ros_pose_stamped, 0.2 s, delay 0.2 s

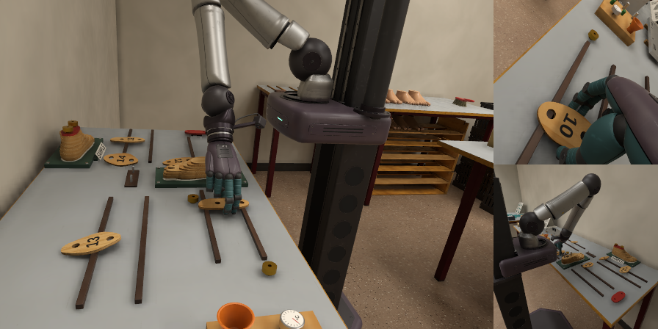R 306 218 17, 0 0 -100, -3 100 0, 48, tips 15 13 125, 24 77 126, 6 77 126, -10 40 66, -22 39 59. Base. Camera 458 899 378, -25 -90 -35, -97 23 10
pose: {position: {x: 0.3064, y: 0.2179, z: 0.0170}, orientation: {x: -0.017, y: 1.000, z: -0.001, w: 0.001}}
gripper: {position: 0.0482}
thumb: {thumb_x: 0.0150, thumb_y: 0.0135, thumb_z: 0.1246}
index: {index_x: 0.0237, index_y: 0.0766, index_z: 0.1257}
middle: {middle_x: 0.0062, middle_y: 0.0767, middle_z: 0.1256}
ring: {ring_x: -0.0100, ring_y: 0.0403, ring_z: 0.0658}
little: {little_x: -0.0216, little_y: 0.0394, little_z: 0.0594}
base: {forward: 0.0000, left: 0.0000, turn_left: 0.000}

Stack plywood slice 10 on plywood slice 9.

pose: {position: {x: 0.3066, y: 0.2164, z: 0.0244}, orientation: {x: -0.017, y: 1.000, z: -0.001, w: 0.001}}
gripper: {position: 0.0314}
thumb: {thumb_x: 0.0159, thumb_y: 0.0317, thumb_z: 0.1216}
index: {index_x: 0.0228, index_y: 0.0699, index_z: 0.1248}
middle: {middle_x: 0.0062, middle_y: 0.0685, middle_z: 0.1235}
ring: {ring_x: -0.0100, ring_y: 0.0403, ring_z: 0.0628}
little: {little_x: -0.0204, little_y: 0.0393, little_z: 0.0561}
